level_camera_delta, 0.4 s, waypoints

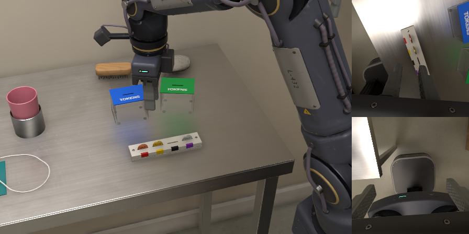R 370 483 918, 0 100 0, 96 0 28, 110. L -51 625 798, 0 100 0, 14 0 99, 24. Camera 782, 0 64 76, 100 0 0

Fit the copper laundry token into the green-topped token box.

L474574503500451500500
